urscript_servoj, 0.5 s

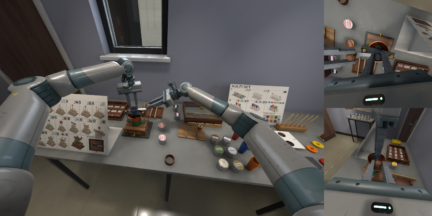R joints 74 15 -71 71 -61 55 -57, 689 154 221, -10 89 -45, 99 10 -1, 27. L joints 95 38 -88 88 93 -94 -109, 672 245 215, 0 0 -100, -36 93 0, 26. Torso joints 702. Base. Camera 143 9 640, 78 8 -62, 10 -100 0
servoj([1.2829, 0.2602, -1.2456, 1.2356, -1.0588, 0.9614, -0.9924]) # right
rq_move(201) # right
servoj([1.6524, 0.6692, -1.5430, 1.5410, 1.6239, -1.6491, -1.8977]) # left
rq_move(203) # left
set_torso([0.702])
set_base([0.000, 0.000, 0.0000])

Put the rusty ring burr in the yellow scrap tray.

servoj([1.2856, 0.2614, -1.2439, 1.2329, -1.0565, 0.9660, -0.9929]) # right
rq_move(144) # right
servoj([1.6556, 0.6690, -1.5410, 1.5385, 1.6268, -1.6531, -1.9085]) # left
rq_move(155) # left
set_base([0.000, 0.000, 0.0001])
